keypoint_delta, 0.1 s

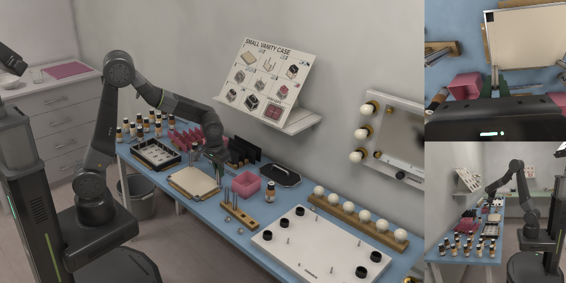R 29 834 1200, 13 98 13, -68 0 74, 14. Base. Camera 908, 0 50 87, 100 0 0

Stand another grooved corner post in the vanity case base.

R501513500488501510507501489
